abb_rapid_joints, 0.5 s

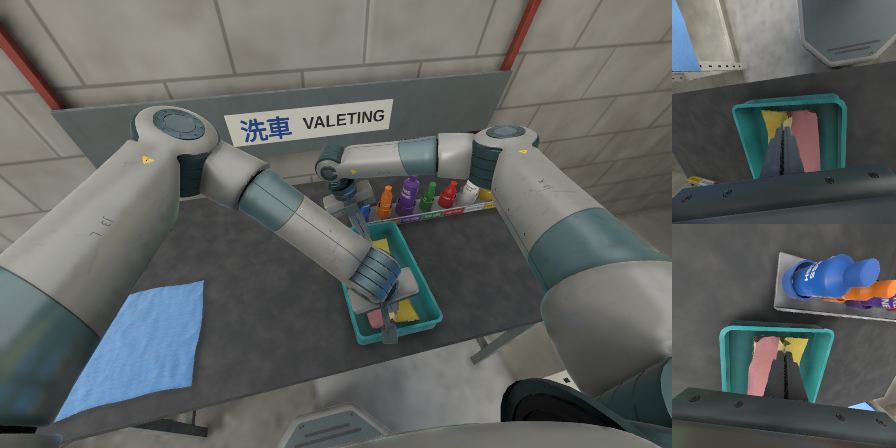R joints 82 26 -100 90 -99 98 -113, 601 -205 81, -13 -34 -93, 0 -94 35, 2. L joints 93 -10 -117 117 -124 56 142, 369 -207 81, 15 -34 -93, -1 94 -34, 2. Torso joints 757. Base. Head -12 48. Camera 134 -18 680, 65 -14 -75, -21 -98 0
T_ROB_R: MoveAbsJ [81.7,25.8,-100.1,89.5,-99.1,97.9,-113.2], vmax, fine, tool0;
T_ROB_R: g_MoveTo 2.5;
T_ROB_L: MoveAbsJ [92.6,-9.9,-117.4,116.6,-124.2,55.8,142.0], vmax, fine, tool0;
T_ROB_L: g_MoveTo 2.5;
Set_torso [756.6];
Set_base [0.0,0.0,0.0];
Set_head [-12.0,47.9];

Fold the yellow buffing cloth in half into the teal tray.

T_ROB_R: MoveAbsJ [78.8,19.9,-102.1,84.2,-101.3,97.6,-111.3], vmax, fine, tool0;
T_ROB_R: g_MoveTo 0.0;
T_ROB_L: MoveAbsJ [86.9,-4.6,-121.2,119.7,-135.5,55.3,144.7], vmax, fine, tool0;
T_ROB_L: g_MoveTo 0.0;
Set_torso [761.9];
Set_base [0.0,-0.1,0.0];
